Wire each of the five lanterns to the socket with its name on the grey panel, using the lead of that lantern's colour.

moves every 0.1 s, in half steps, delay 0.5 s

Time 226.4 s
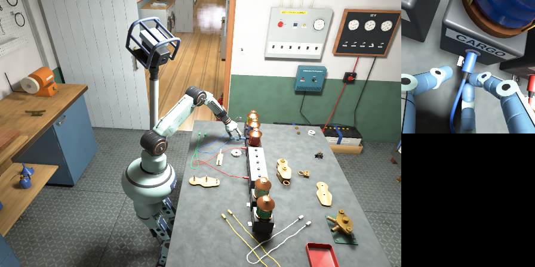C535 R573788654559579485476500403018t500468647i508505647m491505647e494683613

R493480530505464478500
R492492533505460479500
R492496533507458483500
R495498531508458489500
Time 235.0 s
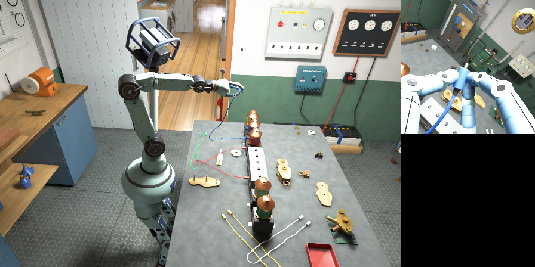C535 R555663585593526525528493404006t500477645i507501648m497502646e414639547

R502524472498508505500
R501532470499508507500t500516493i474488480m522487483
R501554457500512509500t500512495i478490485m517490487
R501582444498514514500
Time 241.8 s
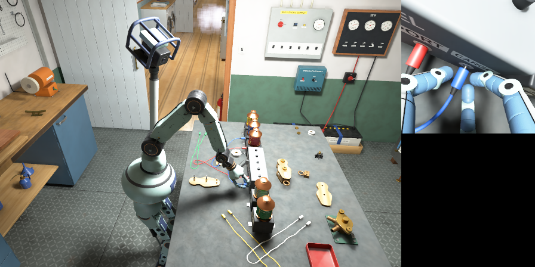C535 R568787533557581488487495401019t500470646i510506646m490505646e495659547

R478502509504512496500
R480502510504510496500
R482502509503510496500
hold
hold
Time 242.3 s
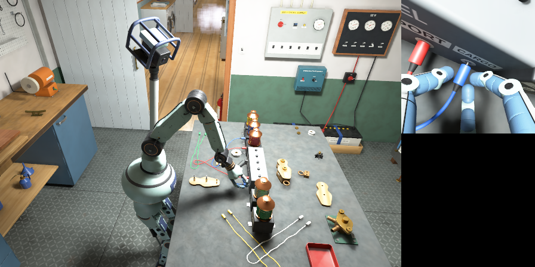C535 R566788534558580488484497401019t500470646i510506646m490505646e495659547

hold
hold
hold
R499500503
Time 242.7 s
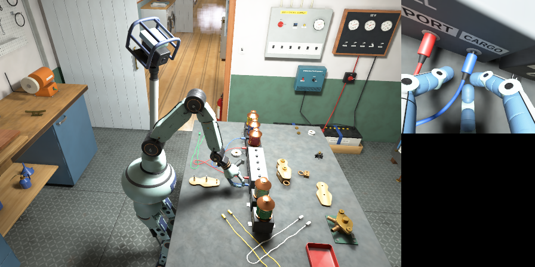C535 R562788536559579485475500403019t500470646i510506646m490505646e495658549

hold
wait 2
Rt500505500i496498500m504498500
hold
Rt500505500m504498500
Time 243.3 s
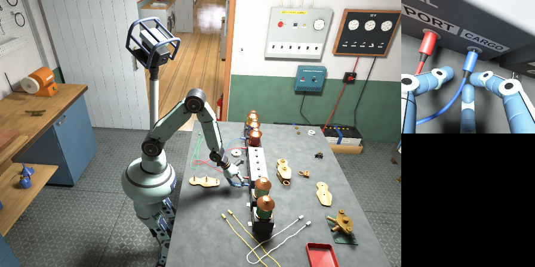C535 R561788536559579485475500403019t500470646i510506646m490505646e495658549

Rt500505500i496498500m504498500
Rt500505500i495497500m505497500
Rt500505500m506497499
Rt500505500i494497499m507497499
Rt500505500i494497498
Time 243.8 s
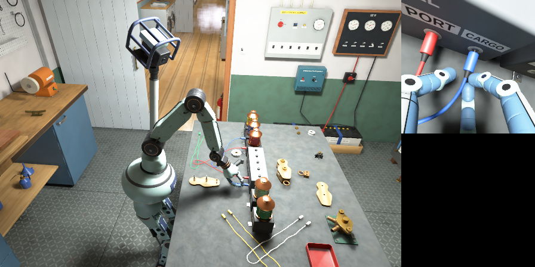C535 R561788536559579485475500403012t500474646i507504647m493504647e495658549

Rt500505500
R501502497t500505500i495499498
R502502495t500505500
R506500495t500502499i494498497m507497496
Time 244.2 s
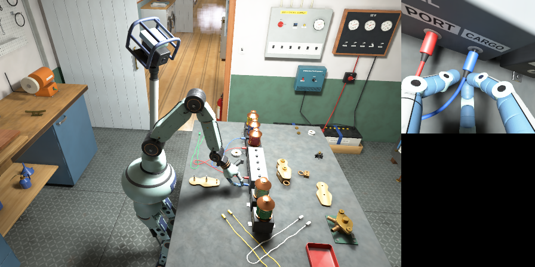C535 R561788536559579485475500403007t500479646i506503648m493503648e495658549

R509500496t500507497i487494493m514493492
R512500496
R516500496t500507497i487493493m514493492
R519498497t500508497i486493492m515492491
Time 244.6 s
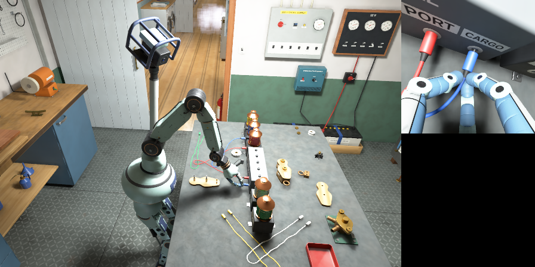C535 R561789536559579485475500403003t500484647i506502649m494502650e495658549

R521498496t500509496i485492491m517492490
R523500497t500506497i489494493m515494492
R525500497
R527500496i492493494
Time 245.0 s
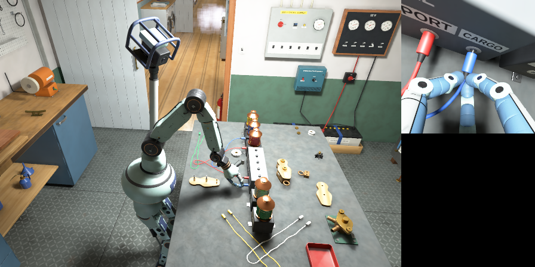C535 R562789535559579485475500403001t500485647i505502648m494502649e495659549

R527500496
R531500496t500506498i493492495m520493490
R533500495t500507498i492491494m522492489
R537500493t500507497i491491493m523491487
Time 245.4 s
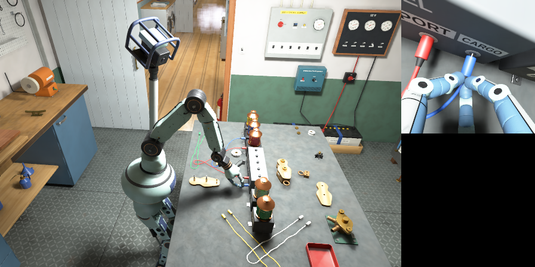C535 R563789535558580485475500403002t500486646i500503647m490502651e496659549

R540500491t500508497i491490492m524490486
R506504499500500500500t500508497i490489492m525489485
Rt500509496i489488491m527488484
Rt500510495i487488490m527488483
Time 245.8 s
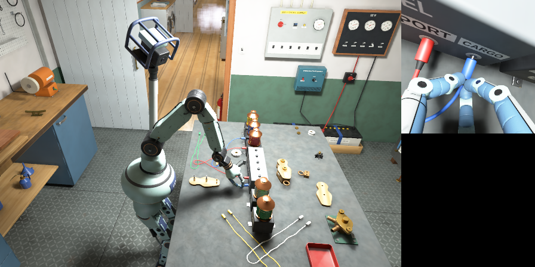C535 R564789536558580485476500403003t500487645i498503646m489503651e496660549

Rt500511495i487488489m528488482
Rt500512495i486487488m529487481
Rt500513494i485487487m530487480
Ri484486486m531486479
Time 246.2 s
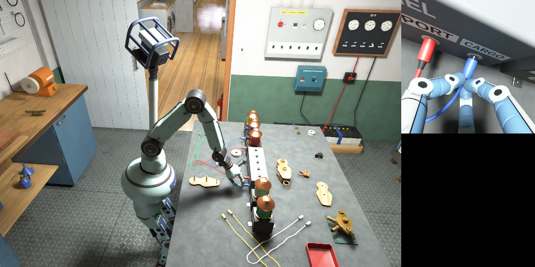C535 R564789536558581486477500403002t500487645i498503646m489502651e496659549

R507502496t500514493i483485485m532486478
R503502496t500515492i482485484m533485477
Rt500516492i481484483m534485476
Rt500517491i480484482m535484475
Ri479484480m536484473
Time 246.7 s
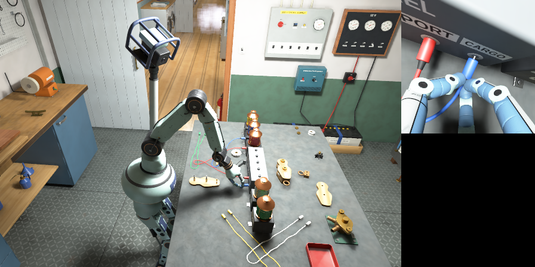C535 R564789536557581486476500403002t500488645i498503646m489502651e496659549

Rt500518490i478483480m536483472
Rt500512493i483486485m531487478
Rt500493498i507500501m496507500
hold
Rt500493498
Rt500492498i508500500m499503499
R503500501t500488501i509498500m501500498
Rt500492503i510496500m502499498
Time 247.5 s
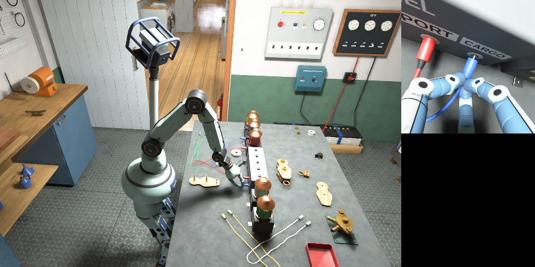C535 R564789536558580486476500403002t500488645i498502646m489502651e496659549

Rt500496503i512495501m503499497
Ri515496504m503499498
Rt500501501i517499506m502499498
Ri517500506
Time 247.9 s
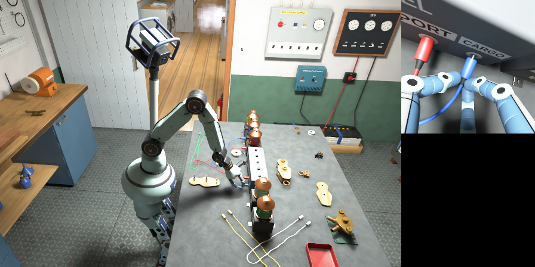C535 R564789535558580486476500403010t500480643i500503644m486508651e496659549

Ri516501506
Ri516502506
Ri508505504
Ri498507503
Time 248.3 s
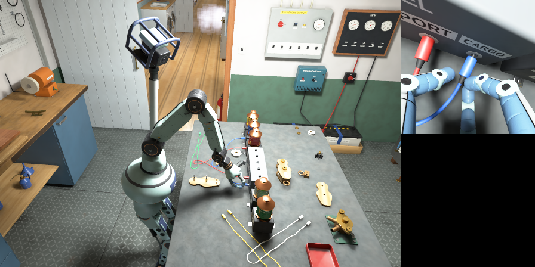C535 R564789535557581485476500403014t500472645i504501642m489506648e496659549

R503500496499496503500i490507500
R508498489498488505500
R513496489496486506500t500499500
R515498495496486504500t500498500
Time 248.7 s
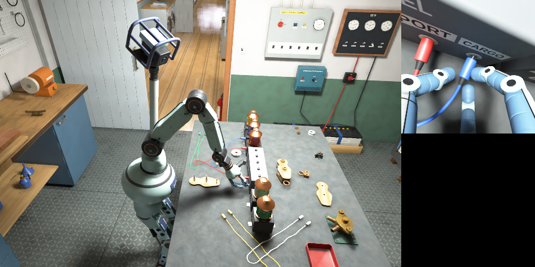C535 R564789535558580485476500403022t500472646i518503648m490506647e496659549

R513498498497490504500
hold
hold
hold
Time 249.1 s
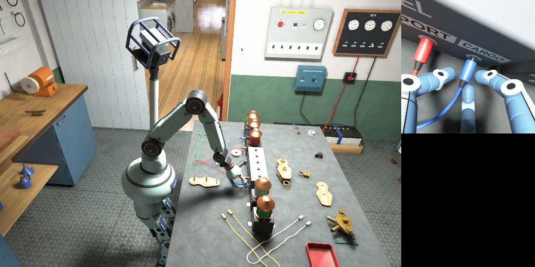C535 R565789535557581487480498402021t500472646i513511649m490506647e496659548

hold
hold
hold
hold
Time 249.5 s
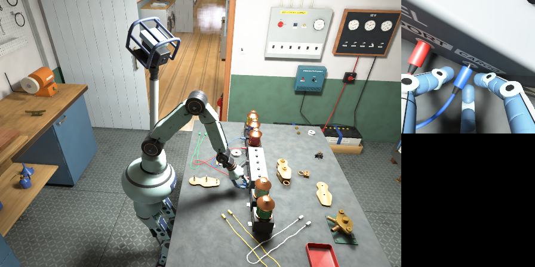C535 R567789534555583489487496401022t500470646i510512649m490506647e496660547

Rt500504501i493491498m504497500
hold
Rt500504500i494492498m505497500
Rt500506500m505498500
Rt500506500
Rt500501499i496497498m503499498
Rt500513493i481488486m519490486
Rt500526485i467480469m532482470
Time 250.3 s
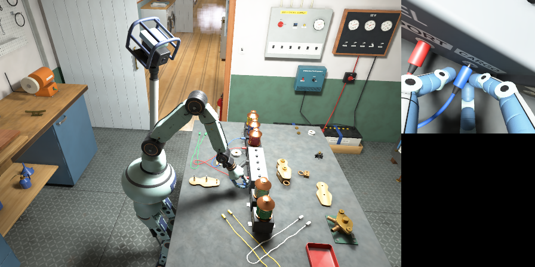C535 R567789534555583489487496401012t500474647i506505648m492504647e496660547

Rt500534479i460477455m539479457
Rt500532480i461478456m538480459
Rt500527485i466480466m533483468
Rt500522489i470483473m529486475
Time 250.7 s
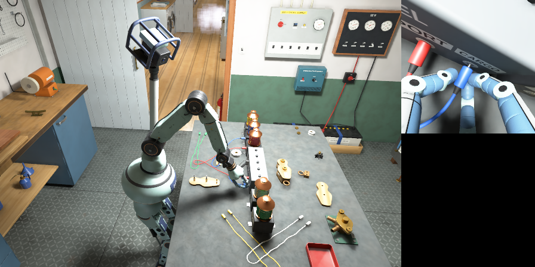C535 R567789534555583489487496401010t500476647i506504648m493503648e496660547

Rt500503498i485491489m513495491
Rt500492500i504502500m496505501
Rt500490499
Rt500491499
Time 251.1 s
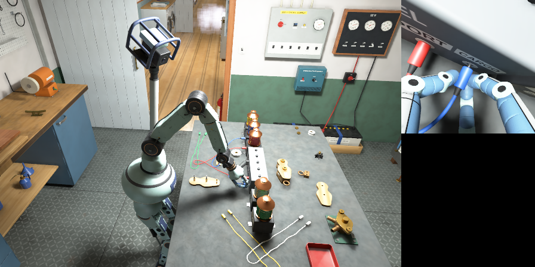C535 R567789534555583489487496401004t500479645i504502646m495500645e496660547

Rt500497500
Rt500503501
Rt500505501
Rt500504501
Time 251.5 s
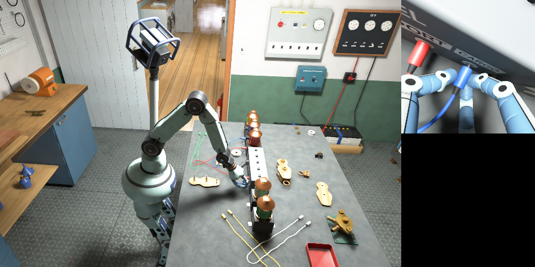C535 R567789534555583489487496401010t500474645i506503647m493501646e496660547

Rt500503500
hold
hold
R499498498498500496500t500503501i496497500m504497500
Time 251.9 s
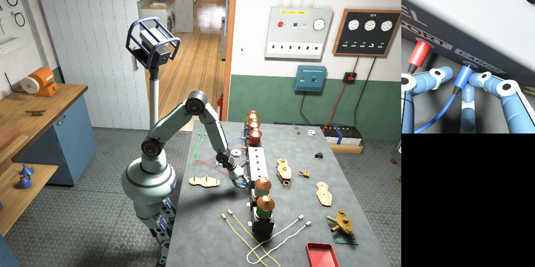C535 R567789534555583489487496401017t500470645i508505647m491505647e496660547

R498496496497500495500
R499496498498500496500t500500501i496498500m505497500
Rt500506497i491495494m509496494
Rt500519491i476487480m524487480
Rt500531482i465480463m534481463
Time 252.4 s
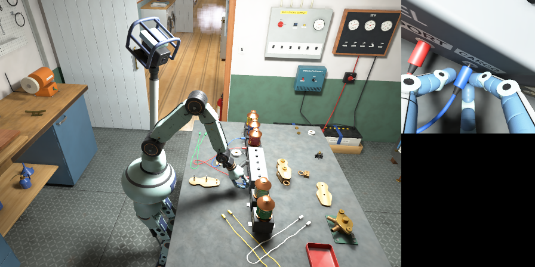C535 R567789534555583489487496401014t500474645i508505647m491505647e496660547

Rt500532480i463480459m536481460
Rt500532481i463480460
Rm535482462
hold
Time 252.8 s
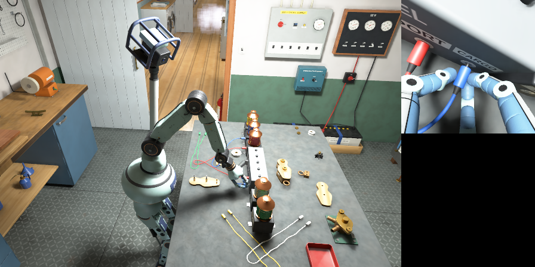C535 R567788533557581488487495401010t500475647i506503647m494503647e496659547

hold
R497502499
R497504499
R497504499
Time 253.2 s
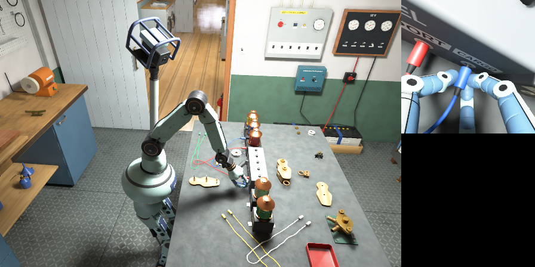C535 R568788533557581488487495401005t500478645i505502645m496500644e496660547

hold
hold
Rt500513493i476487480m522489482
Rt500488500i505504501m494505502
Rt500484499
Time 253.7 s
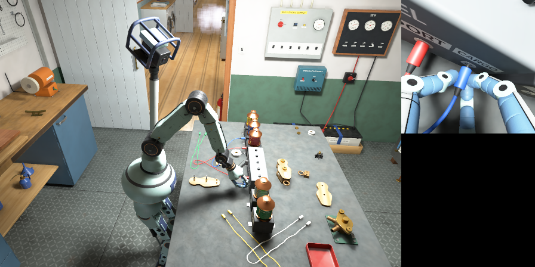C535 R567789533557581488487495401005t500478645i505502645m496500644e496660547

Rt500483499
Rt500494500
Rt500504502
Rt500508502
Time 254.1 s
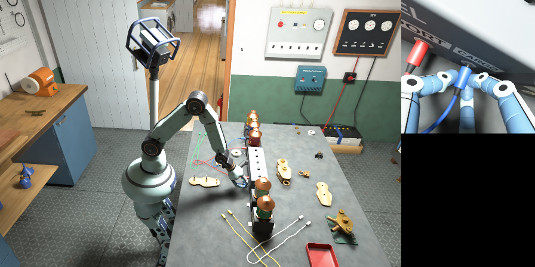C535 R567789533558581488487495401006t500477645i505502645m495500645e496660547

Rt500507502
hold
hold
hold
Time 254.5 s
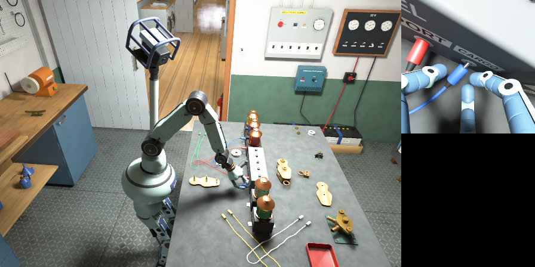C535 R567789533557581488487495401024t500461644i510505646m490505646e496660547

hold
R500498500
R500496500
R500496500
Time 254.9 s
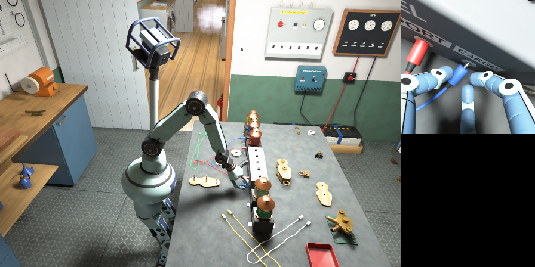C535 R567789533557581488487495401019t500470647i510506646m490505646e496660547

hold
hold
R499500503497508490500
R496502506497514481500
R496502506496518478500
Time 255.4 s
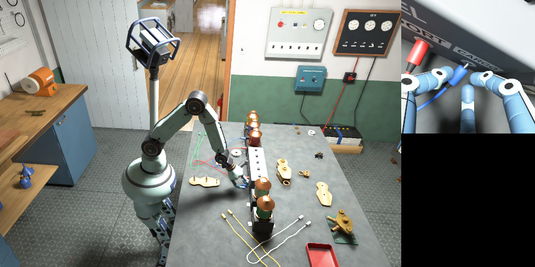C535 R567789533557581488487495401019t500470647i510506646m490505646e496660547

R496500506495518476500
R496502506495518476500
R496502506493520477500
R496502506490520476500
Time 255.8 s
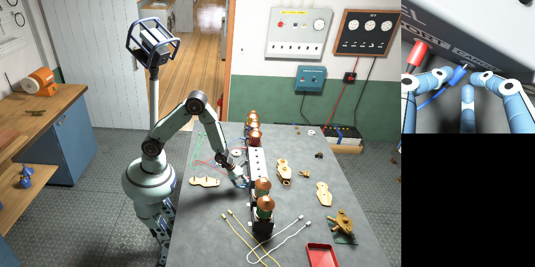C535 R567788533559579487484495401019t500470647i510506646m490505646e496660547

R496506506491518478500
R496512506495512485500
R497514504496506491500
R500514500
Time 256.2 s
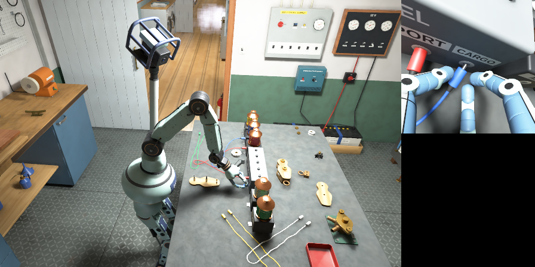C535 R567788535570567476471496404019t500470647i510506646m490505646e500663551

R500514500
R500510500
hold
hold
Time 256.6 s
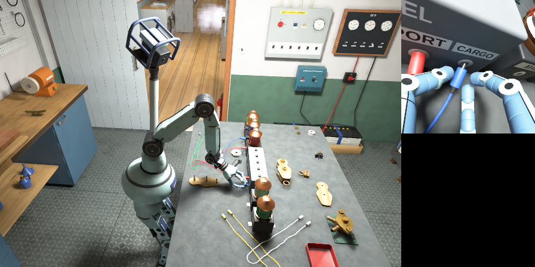C535 R566789536575555464458497409019t500470647i510506646m490505646e507670557

Rt500505500i496498500m504498500
hold
R500500500t500505500i496498500m504498500
Rt500505500i496498500m505498500
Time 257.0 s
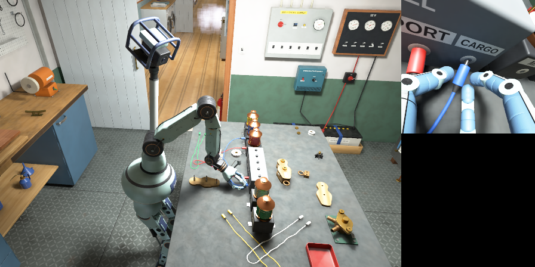C535 R566791536576553462457497410019t500470647i510506646m490505646e509673558

R500500500t500501500i495497500m505497500
Rm501500500
Rt500506498i492496495m508495495
Rt500518493i480489484m522488484
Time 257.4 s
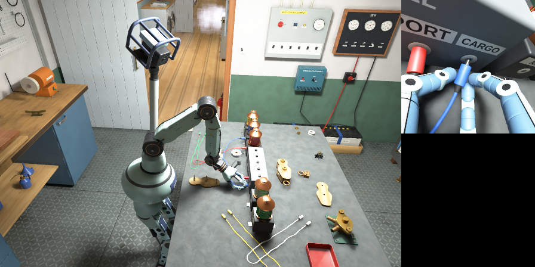C535 R566792536576553463458497410012t500474647i507504647m492504647e509673558

Rt500528486i470483471m532482471
Rt500529484i467482468m534482467
R500500500501500502500t500530483i467481467m534481466
R497496499504494507500t500530482i466481465m535481464
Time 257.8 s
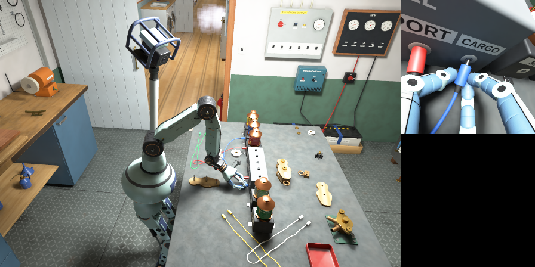C535 R566792536576553462457497410010t500475647i506503648m493503648e509673558

R492492497505486515500
R490490494508480521500
R493490495507478523500
R496492493507478523500
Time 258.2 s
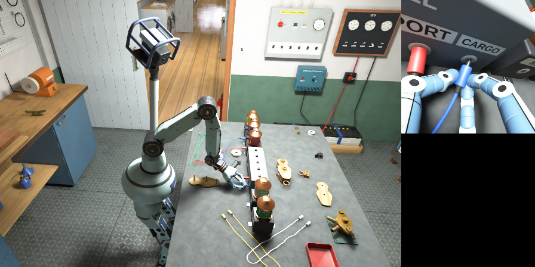C535 R566792536576553462458497410005t500478646i504502646m495502646e509673558

R498492492505478524500
R496492491504482522500
R496490491504484521500
R497494495
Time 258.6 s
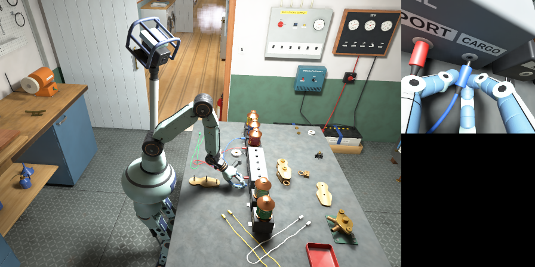C535 R565790535572563473468496405005t500478646i504502646m495502646e504667553

R499498498502496504500
R500500500
hold
Rt500532480i464479460m538480459
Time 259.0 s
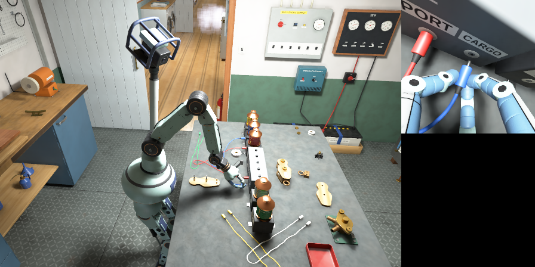C535 R563789534563576485483495402005t500478646i504502646m495502646e497661548

R507500501501498502500t500534478i462478457m539479456
R514500502499498503500i462478456m539479455
R515500499499498503500
R512500501
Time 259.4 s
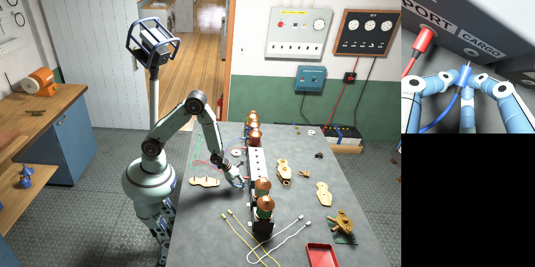C535 R563789533561578488487495401005t500478646i504502646m495502646e495659546

R509500500
R506500499
R504500498
hold
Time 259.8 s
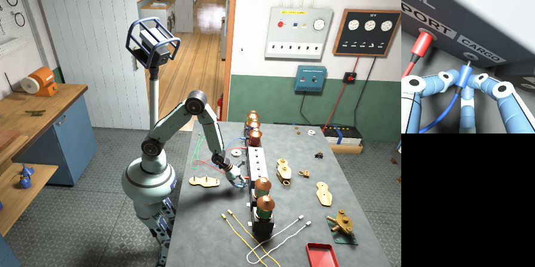C535 R565789534560579488488495401005t500479646i504502646m495502646e496659546

hold
hold
hold
R506500499
R511500499
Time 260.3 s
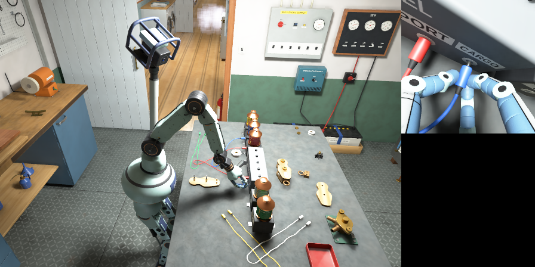C535 R566789534560579489488495401005t500479646i504502646m495502646e496660546

R513500500
R515498499
R517498498
R517500498
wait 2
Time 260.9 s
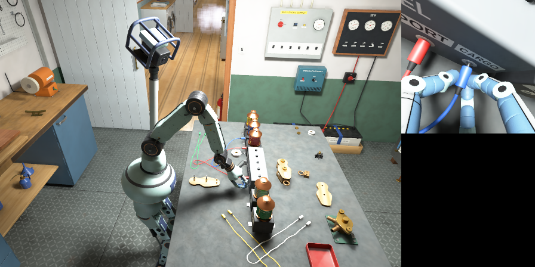C535 R567789534560579489488495401005t500479646i504503646m495502646e496660546

hold
hold
hold
R518498496t500536476i462477453m542478450
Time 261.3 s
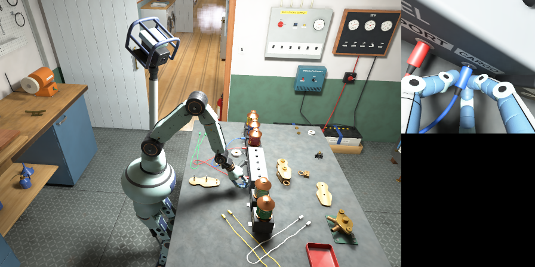C535 R568789534560580489489495401005t500479645i503503645m494501646e497660546

R520498495t500536475i461476451m542478449
R518500496
R518498496
R518498496501502497500
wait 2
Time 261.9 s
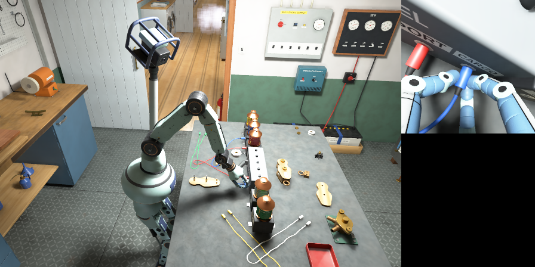C535 R569789534560579489489495401004t500479645i503503645m494501646e497660546

R512498496
R505498497
R504498498
R499498498
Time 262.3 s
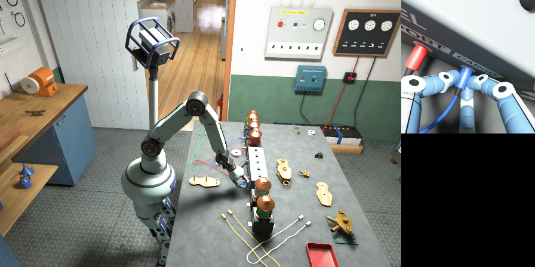C535 R569789534560580489489495401004t500479645i503503645m494502646e497661546

hold
hold
Rt500520488i471483472m532483470
Rt500486499i505502501m497503500
Rt500480498
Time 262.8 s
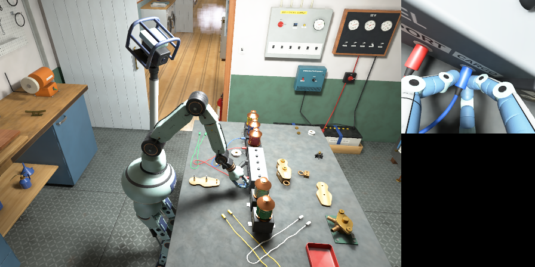C535 R569789534560579489489495401004t500479645i503503645m494502646e497661546

Rt500479498
Rt500489501
Rt500503502
Rt500509503
Rt500509502
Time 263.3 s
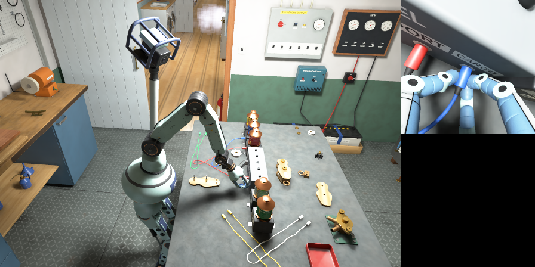C535 R569789533560579489488495401007t500477645i504502646m494501646e497660546

hold
hold
hold
hold
